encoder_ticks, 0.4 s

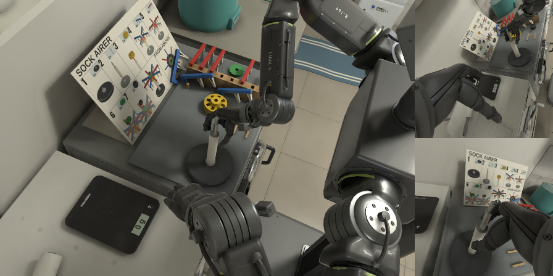R joints 112 12 -120 132 50 -81 166, 413 21 183, 20 37 -91, 88 -47 0, 50, tips 12 8 104, 20 70 105, 5 70 106, -8 34 54, -18 33 48. L joints 102 96 -70 134 108 -81 7, 337 306 343, -6 5 -100, -82 57 8, 81, tips 13 10 103, 18 -89 104, 3 -90 105, -11 -90 102, -24 -88 86. Torso joints 786. Base. Camera 264 512 939, 18 -52 -83, -91 -42 7
3318,2179,684,3545,2619,1131,3938,50,12,8,104,20,70,105,5,70,106,-8,34,54,-18,33,48,3208,3145,1250,3578,3277,1125,2125,81,13,10,103,18,-89,104,3,-90,105,-11,-90,102,-24,-88,86,786,0,0,2048

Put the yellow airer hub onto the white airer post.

3374,2203,693,3580,2660,1148,3931,50,12,8,105,20,71,105,5,71,106,-8,34,56,-18,32,50,3208,3146,1250,3579,3277,1126,2125,81,13,10,103,18,-89,104,3,-90,105,-11,-90,102,-24,-88,86,786,0,0,2048
